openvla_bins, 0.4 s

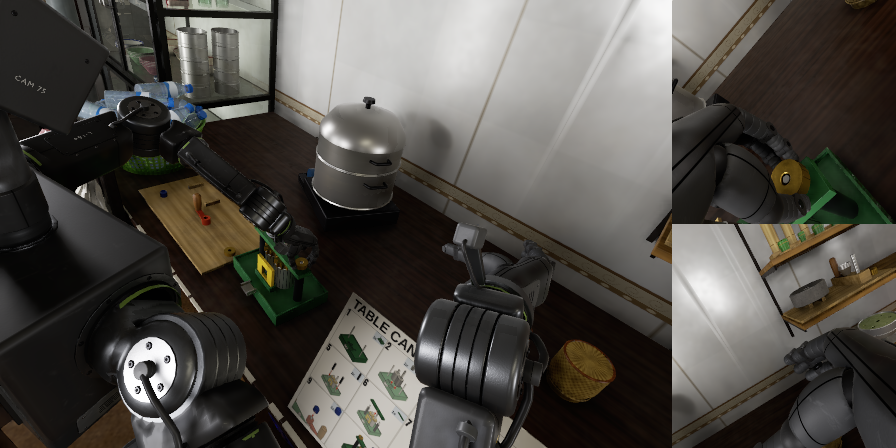R 188 31 436, -6 -30 95, 100 0 6, 81, tips 13 -10 103, 18 89 104, 3 90 105, -11 90 102, -24 88 86. L -81 94 857, -13 79 59, -84 23 -49, 23, tips 12 -20 104, 20 -56 105, 5 -57 105, -8 -36 47, -18 -35 43. Base. Camera 752, 14 -79 -59

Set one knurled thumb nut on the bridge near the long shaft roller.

128 128 128 128 128 128 255 128 128 128 128 128 128 128 128 128 128 128 128 128 128 128 128 128 128 128 127 130 95 127 138 130 129 121 129 128 121 129 128 128 128 128 128 128 128 128 128
